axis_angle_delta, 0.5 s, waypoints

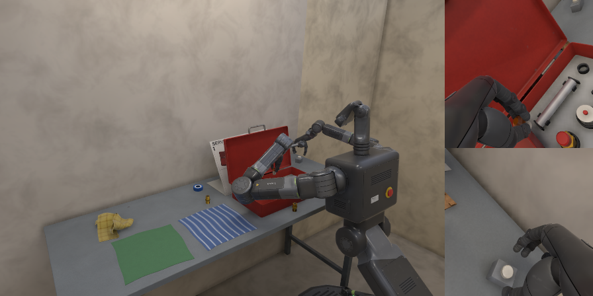R 659 -308 70, 0 0 -100, 96 26 0, 54, tips 15 12 125, 24 81 126, 6 82 126, -10 41 66, -21 39 59. L 437 110 136, 6 -3 -100, -94 34 -7, 6, tips 15 -34 124, 23 -50 125, 5 -61 126, -10 -43 56, -22 -42 51. Base. Camera -646 1130 782, 79 -50 -34, -54 -84 -1

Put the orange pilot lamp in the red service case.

right position: 0.0 -0.1 0.0; rotation: -0.30 0.93 -0.21 0.3; gripper: 5.4; thumb: 0.0 0.0 0.0; index: 0.0 0.0 0.0; middle: 0.0 0.0 0.0; ring: 0.0 0.0 0.0; little: 0.0 0.0 0.0
left position: -0.1 -9.3 0.0; rotation: -0.96 -0.23 -0.16 0.3; gripper: 0.0; thumb: 0.0 -1.2 -0.4; index: -0.1 0.2 -0.1; middle: 0.0 0.9 -0.4; ring: 0.0 0.0 0.0; little: 0.1 0.1 0.1
base: 0.0 0.0 0.0
